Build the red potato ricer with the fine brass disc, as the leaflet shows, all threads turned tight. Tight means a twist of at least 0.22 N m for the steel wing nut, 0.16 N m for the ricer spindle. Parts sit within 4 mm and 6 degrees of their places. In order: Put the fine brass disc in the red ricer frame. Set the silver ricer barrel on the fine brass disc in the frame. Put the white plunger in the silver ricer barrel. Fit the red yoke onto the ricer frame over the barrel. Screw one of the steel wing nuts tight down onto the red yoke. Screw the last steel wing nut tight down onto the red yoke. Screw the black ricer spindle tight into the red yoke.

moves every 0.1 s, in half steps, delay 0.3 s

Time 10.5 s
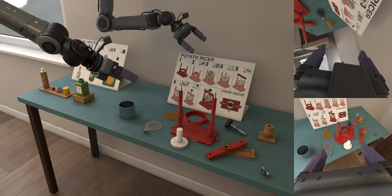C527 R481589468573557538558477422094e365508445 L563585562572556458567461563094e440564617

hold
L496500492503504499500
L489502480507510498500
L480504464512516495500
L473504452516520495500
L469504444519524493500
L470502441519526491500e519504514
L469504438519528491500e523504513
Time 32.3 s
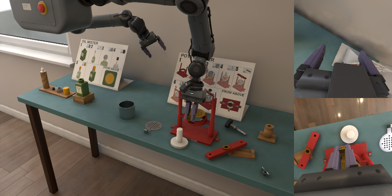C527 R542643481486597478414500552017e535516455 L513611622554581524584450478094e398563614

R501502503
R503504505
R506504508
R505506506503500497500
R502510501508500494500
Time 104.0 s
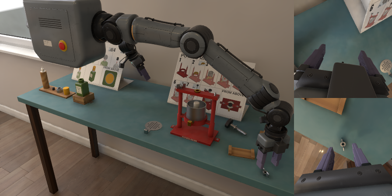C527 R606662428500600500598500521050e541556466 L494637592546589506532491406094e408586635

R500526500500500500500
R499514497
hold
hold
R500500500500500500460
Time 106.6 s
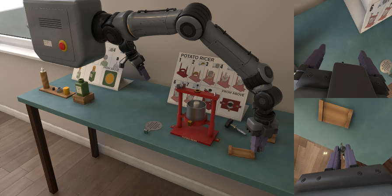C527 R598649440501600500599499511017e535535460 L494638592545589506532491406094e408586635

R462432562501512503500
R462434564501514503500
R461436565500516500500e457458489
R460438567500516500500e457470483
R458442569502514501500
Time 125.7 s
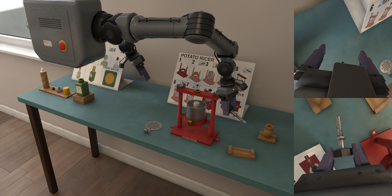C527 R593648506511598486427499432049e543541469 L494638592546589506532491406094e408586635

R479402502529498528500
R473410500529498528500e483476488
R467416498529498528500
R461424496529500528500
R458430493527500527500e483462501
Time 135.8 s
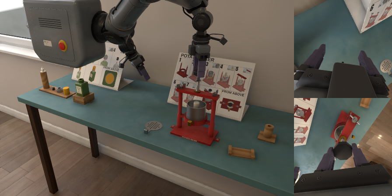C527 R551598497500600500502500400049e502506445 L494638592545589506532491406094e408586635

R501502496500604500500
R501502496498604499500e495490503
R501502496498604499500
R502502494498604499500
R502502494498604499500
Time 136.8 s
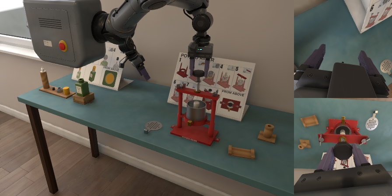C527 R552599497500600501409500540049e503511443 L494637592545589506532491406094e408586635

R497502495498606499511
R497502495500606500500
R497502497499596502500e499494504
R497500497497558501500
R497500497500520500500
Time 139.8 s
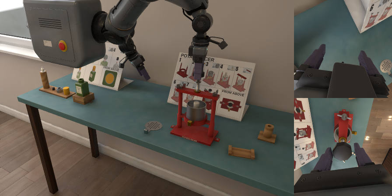C527 R551599496500600500480500402060e502506446 L494638592545589506532491406094e408586635

R500500500500394500500
R500500500500392500500
R500500500500392500500
R500500500500392500500e504512493
R500500500500392500500e507518492
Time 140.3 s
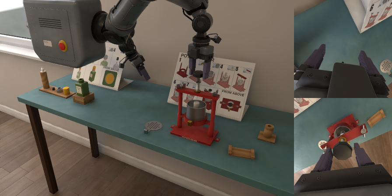C527 R551599496500600500574500433060e502505446 L494638592545589506532491406094e408586635

R502500501500392500500
R500500500500392500479
R500500500500392500500
R500500500500406500500e498492506
R500500500500484500500
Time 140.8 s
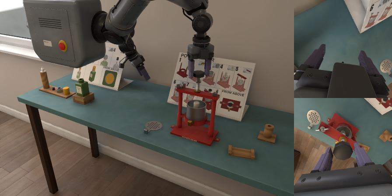C527 R552599496500600500595500530060e502505446 L494638592545589506532491406094e408586635

R498502499499568502500
R498502499499602502500
R498502499500608500500
R498502499500608500500
R500502500500608500500
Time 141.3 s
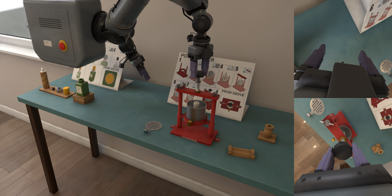C527 R552600496500600500590500543049e502504447 L494638592545589506532491406094e408586635

R500502500500610500500
R500502500500608500500e507520492
R501502498500608500500
R503502499500608500500
R503502499500608500500
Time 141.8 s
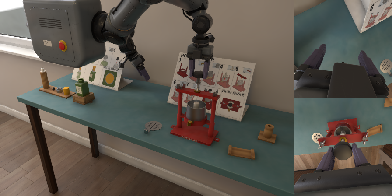C527 R551600496500600500583500444048e503507445 L494638592545589506532491406094e408586635

R503502499500608500500e499494504
R503502499500610500500
R503502497500610500500
R503502497501608498500
R503502497499608497500
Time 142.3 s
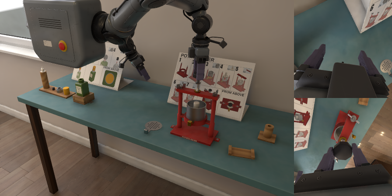C527 R551601497500600500493500400048e504510444 L494638592545589506532491406094e408586635

R501502496499608497500e496486505
R502502494500608500500
R502502494500608500500
R502502494498608499500
R500502494498608499500
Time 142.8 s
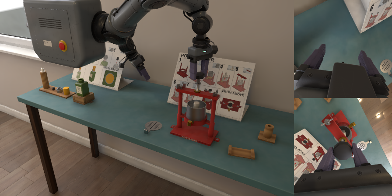C527 R551601497500600500411500455048e504511444 L494637592546589506532491406094e409586635

R500502494498610499500e496490505
R500502494498610499500e495478511
R499502496498608499500
R497502495497608501500
R497502495497608501511
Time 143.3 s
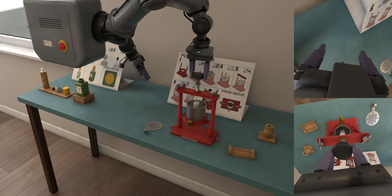C527 R552602497500600501417500555048e504511443 L494638592545589506532491406094e408586635

R497502495497608501500
R497502495497602501500
R497502497497562501500
R497500497500520500500
R500500500500502500500
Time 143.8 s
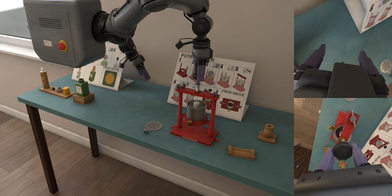C527 R552602497500600500505500600048e505513443 L494637592545589506532491406094e409586635

hold
hold
hold
R500500500500454500500
R500500500500408500500
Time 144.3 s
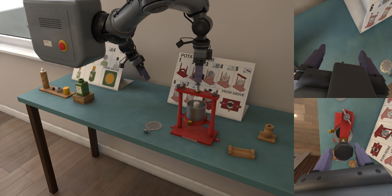C527 R552602496500600500523500597059e505513442 L494638592545589506532491406094e408586635

R500500500500394500500
R500500500500392500500
R500500500500392500500
R500500500500392500500
R500500500500392500500
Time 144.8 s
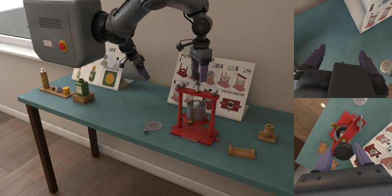C527 R552602496500600500458500591059e504511443 L494638592545589506532491406094e408586635

R500498500500392500500
R500500500500392500500
R500500500500392500500
R500500500500392500500
R500500500500392500500e501506496
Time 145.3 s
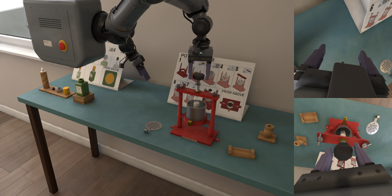C527 R552602496500600500400500509059e503507445 L494638592545589506532491406094e408586635

R500500500500392500500e504518489
R500500500500392500500
R500500500500392500500
R500500500500392500500
R500500500500392500500e502510494
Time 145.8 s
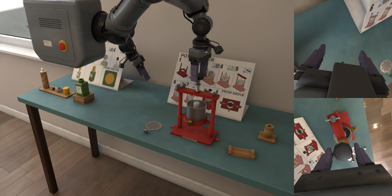C527 R552602496500600500442500419059e503507446 L494638592545589506532491406094e408586635

R500500500500392500500e504518489
R500500500500392500500
R500500500500392500500
R500500500500392500500e497492503
R500500500500392500500e502512492
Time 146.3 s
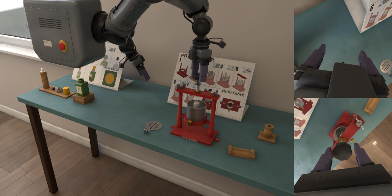C527 R552602496500600500540500409059e503507446 L494638592545589506532491406094e409586635

R500500500500392500500
R500500500500392500479e497496501
R500500500500392500500
R500500500500408500500e500498500
R501500498500486500500
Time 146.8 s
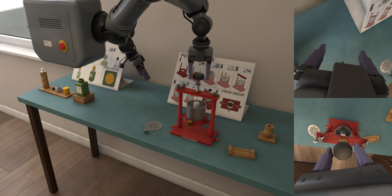C527 R552602496500600500599500489059e503506446 L494638592545589506532491406094e409586635

R500502500500566500500e505518491
R499502497500602500500
R501502498500608500500
R501502498500610500500
R501502498500610500500
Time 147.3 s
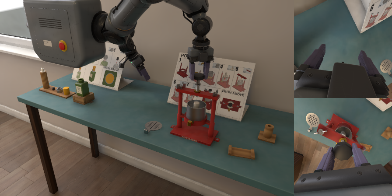C527 R552602496500600500600500503049e503507446 L494638592545589506532491406094e408586635

R501502498500608500500
R501502498500608500500e507518492
R501502498500608500500
R501502498500608500500e502502501
R501502498500608500500
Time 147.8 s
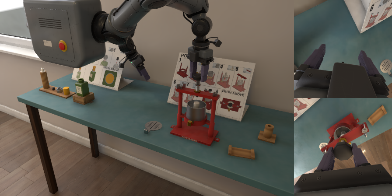C527 R551603497500600500553500415049e504511444 L494637592545589506532491406094e408586635

R501502496500610500500e499494504
R501502496500608500500e496486507
R501502496500608500500
R501502496500608500500
R501502496500608500500
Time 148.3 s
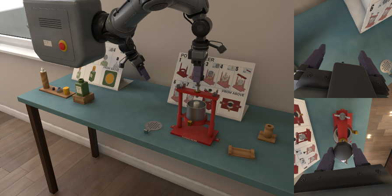C527 R551603497500600500453500412049e505512443 L494637592545589506532491406094e408586635

R501502496498610499500
R501502496498608499500e498486506
R499502496498608499500
R499502496498608499500
R499502496498608499500
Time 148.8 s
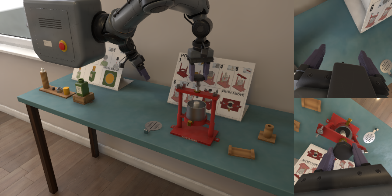C527 R552604497500600500400500496049e505513443 L494637592545589506532491406094e409586635

R499502496498610499500
R499502496498610499500e496488505
R499502496498608499511
R499502496498608499500
R499502497498600499500
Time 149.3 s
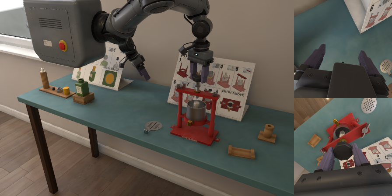C527 R552604497500600500447500585049e506514443 L494638592545589506532491406094e408586635

R499502497499562502500
hold
R500500500498502499500
hold
R500500500500500500500
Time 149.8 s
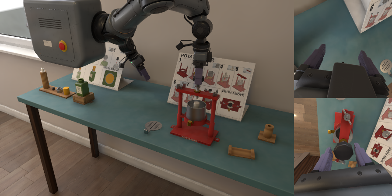C527 R552605496500600500523500597060e505514443 L494637592545589506532491406094e409586635

hold
hold
hold
R500500500500454500500
R500500500500408500500
R500500500500392500500
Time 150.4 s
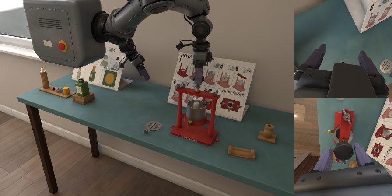C527 R552605496500600500523500597060e506514443 L494638592545589506532491406094e409586635

R498500499500392500500
R500500500500392500500
R500500500500392500500
R500498500500392500500
R500500500500392500500
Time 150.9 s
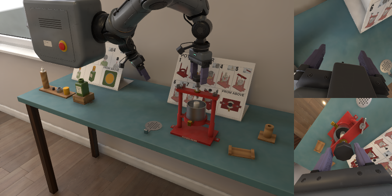C527 R551605496500600500449500586060e505511444 L494638592545589506532491406094e409586635

R500500500500392500500
R500500500500392500500
R500500500500392500500e503504499
R500500500500392500500e504512493
R500500500500392500500
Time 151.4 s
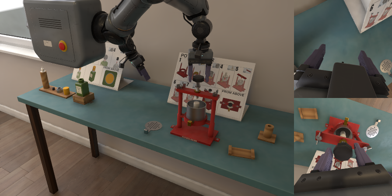C527 R552605496500600500400500500060e504507446 L494638592545589506532491406094e409586635

R500500500500392500500
R500500500500392500500e498492506
R500500500500392500500e502512492
R500500500500392500500
R500500500500392500500
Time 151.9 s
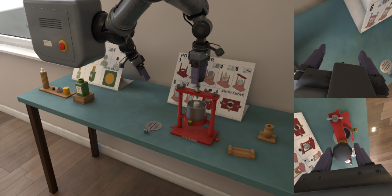C527 R552605496500600500450500413060e504506447 L494638592545589506532491406094e408586635

R500500500500390500500e498490508
R500500500500390500500e502512492
R500500500500392500500e503514490
R500500500500392500500
R500500500500392500500
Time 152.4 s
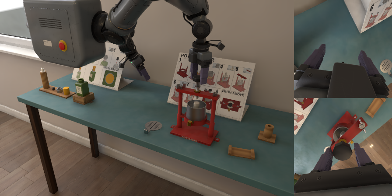C527 R551605496500600500550500414060e504505447 L494638592545589506532491406094e408586635

R500500500500392500479e499494504
R500500500500392500500e502514492
R500500500500408500500
R500500500500484500500
R500500500500566500500e504514493
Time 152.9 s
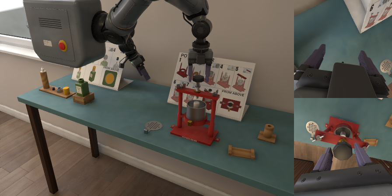C527 R552605496500600500600500500060e504505447 L494637592545589506532491406094e408586635

R500502500500602500500
R500502500500608500500
R500502500500610500500
R500502500500610500500e501504498
R501502498500608500500
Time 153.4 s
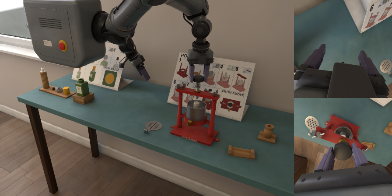C527 R551605496500600500600500493049e505509445 L494637592545589506532491406094e408586635

R503502499500608500500
R503502499500608500500
R503502499500608500500
R503502499501610498500
R503502497501610498500
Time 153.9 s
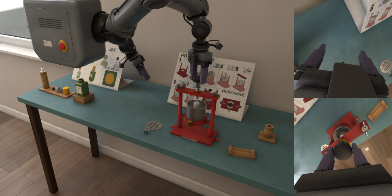C527 R551605496500600499544500410048e505511444 L494638592545589506532491406094e409586635

R503502497500608500500
R503502497500608500500
R501502496499608497500e498498499
R501502496499608497500e495480509
R502502494500610500500
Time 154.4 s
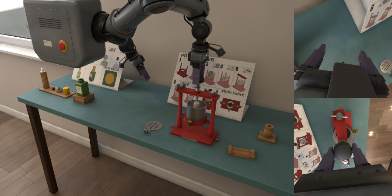C527 R551606497499600500444500417048e506514443 L494637592545589506532491406094e408586635

R502502494500610500500
R500502494498608499500
R500502494498608499500
R500502494498608499500e498488506
R499502496498608499500
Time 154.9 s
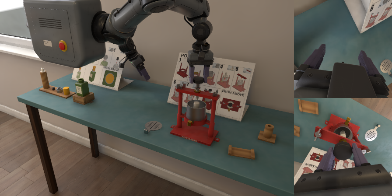C527 R552606497500600501400500506048e506514443 L494638592545589506532491406094e409586635

R499502496498608499500
R497502495498608499511
R497502495497610501500
R497502495497602501500
R499502497500562500500
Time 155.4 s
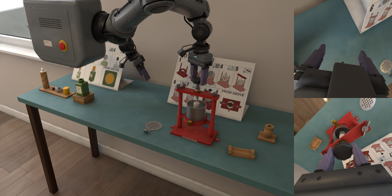C527 R552607497500600501455500589048e506514443 L494637592546589506532491406094e409586635

hold
hold
hold
hold
hold
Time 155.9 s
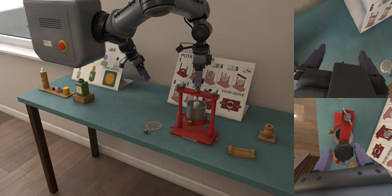C527 R551607496500600500523500597059e507516442 L494638592545589506532491406094e408586635

R499500502500456500500
R499500502500412500500
R500498500500398500500
R501498498500396500500
R502500501500396500500
R502500501500396500500
